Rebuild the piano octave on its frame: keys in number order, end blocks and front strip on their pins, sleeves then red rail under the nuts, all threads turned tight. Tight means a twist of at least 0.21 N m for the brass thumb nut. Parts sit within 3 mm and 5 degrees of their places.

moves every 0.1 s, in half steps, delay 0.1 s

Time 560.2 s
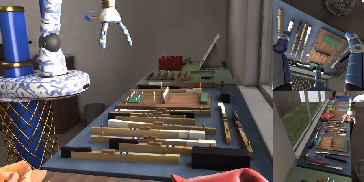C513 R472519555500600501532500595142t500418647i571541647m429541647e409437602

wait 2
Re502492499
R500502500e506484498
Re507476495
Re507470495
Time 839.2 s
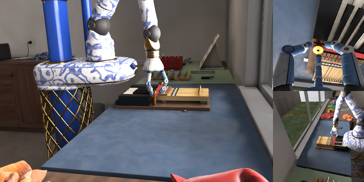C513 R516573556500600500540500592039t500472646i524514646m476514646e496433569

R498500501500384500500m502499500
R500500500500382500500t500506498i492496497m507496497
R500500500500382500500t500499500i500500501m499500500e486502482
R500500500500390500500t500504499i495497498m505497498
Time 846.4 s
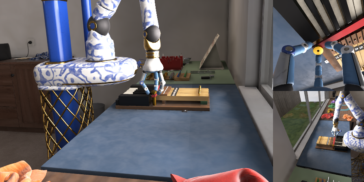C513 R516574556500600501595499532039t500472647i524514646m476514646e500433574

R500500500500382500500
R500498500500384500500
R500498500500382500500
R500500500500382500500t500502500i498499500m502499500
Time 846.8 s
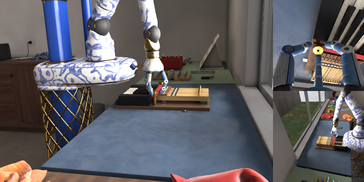C513 R516574556500600501537499593039t500472647i524514646m476514646e496433569

R500500500500382500500t500504499i496498499m504498499e489502485
R500500500500382500500t500502500i499500500m501499500
R499500503500382500500t500504499i496498499m504498499
R498500501499390498500t500500501i500500501m499500501
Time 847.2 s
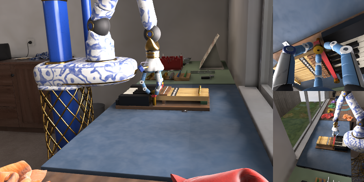C513 R516573556500600501454499589034t500475646i522512646m479512646e493433565

R500500500499430498500
R500500500500474500500
Rt500499500
hold
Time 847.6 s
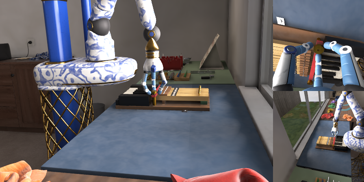C513 R516574556500600500415500553034t500475647i522512647m478512647e491433562

Rt500504500i497498500m503499500
R500500500500502500500t500506500i495497500m505497500
R499498498500504500500
R499498498500510500500t500506500i495497500m505497500
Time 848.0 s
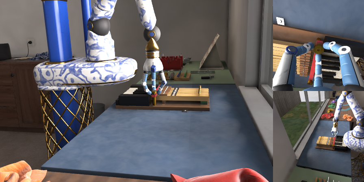C513 R516574556500600500416500554027t500479647i519511647m481511647e491434562

R500500500500524500500t500501500i499500500m505497500
R500500500500562500500t500506497i494496497m506497497
R500500500500598500500t500511495i487493493m511494494
R500500500500616500500t500515493i482490490m515491491
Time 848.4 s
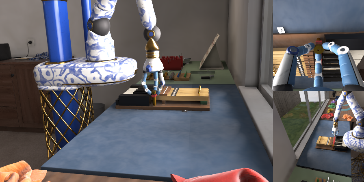C513 R516573556500600500437500577023t500480647i518510647m484509647e492433563

R500498500500620500500
R498498501500620500500m514492492
R498498501500620500500
R498498501501620502500i484490491m515493492
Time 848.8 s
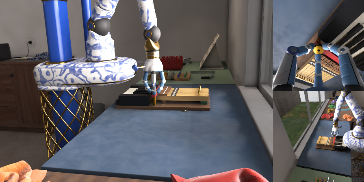C513 R516574556501600500518500598021t500481647i516510646m484508646e495433567

R498498501501620502500e519500525
R498498501500620500500
R499498503500620500500
R499498503500618500500
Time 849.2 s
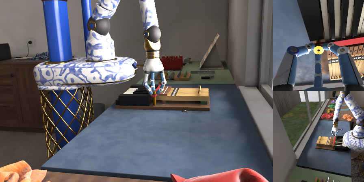C513 R516574555500600500587500549021t500481647i516510646m484508646e499433572

R499498503500618500500e519502529
R499498503500620500500
R501498502502620499500
R501498502500620500500i485489491m516494491
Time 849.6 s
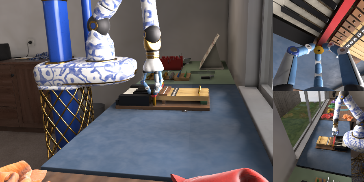C513 R516574555500600500593500464021t500481647i516510646m484508646e502434577

R501498502500620500500e523508540
R501498502500620500500
R501498502500618500500
R503498501500618500500
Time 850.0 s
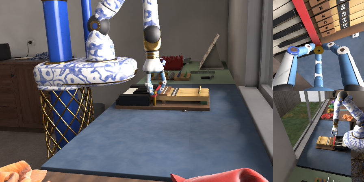C513 R516574556500600501533501405021t500481647i517510646m485509646e507436584

R503498501500620500500
R502498499500620500500
R502498499498620501500
R502498499498620501500
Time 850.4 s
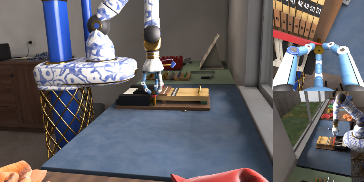C513 R516574556500600501449501414021t500481647i517510646m485509646e512438591

R502498499500620500500
R500498500500618500500e518518534
R500498500498618501500m515492492
R500498500498620501500
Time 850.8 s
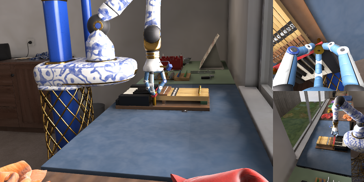C513 R516574556500600501401500484021t500481647i517510646m485509646e516442598

R499498498500622500500t500510496i488492494m511494495
R499496498500622500500t500503498i496497498m504498498
R500498500500612500500t500499500i501500500m499500500
R500498500500572500500t500499500i501501500m499501500
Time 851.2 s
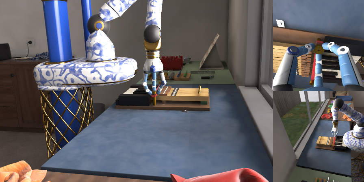C513 R517574556500600501424500565023t500481647i518510647m484510646e519446603

Rt500499500i501501500m498501500
Rt500498500i501501500m498501500
Rt500495500i503502500m496502500
hold
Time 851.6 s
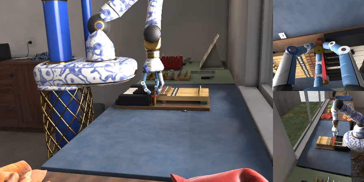C513 R517574556500600501440499580027t500478647i520511647m483511646e519447605

Rt500497500i501501500m497501500
R500500500500498500500m498501500e505504507
R498500501500484500500t500497500i502502500m496502500
R498500501500462500500
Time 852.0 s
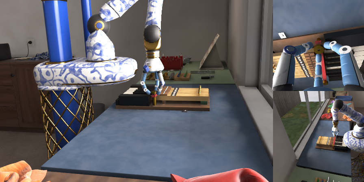C513 R516574556500600501438499579034t500475647i522512647m479513646e520447605

R500498500500428500500m497501500
R500498500500400500500
R500500500500386500500
R499500498500382500500e486484478
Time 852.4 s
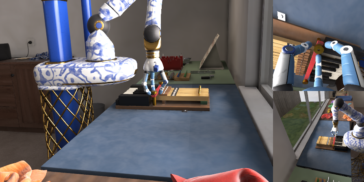C513 R516574556500600501406500533039t500472647i524514647m476514647e518445603

R499500498500382500500
R500500500500382500500
R500500500500382500500e484482472
R500498500500380500500
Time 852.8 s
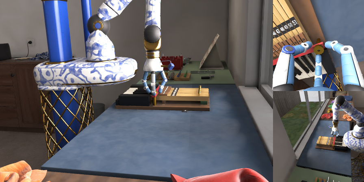C513 R516574556500600501413500450040t500472647i524514647m476514647e515441597

R500498500500382500500
R497500499500382500500e481486469
R498500501500382500500
R501500502502382499500
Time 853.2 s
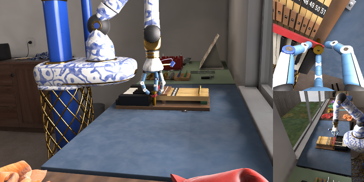C513 R516574556500600500481500402040t500472647i524514647m476514647e511438591

R500500500502382499500
R499500498500382500500
R500500500500382500500
R500500500500382500500
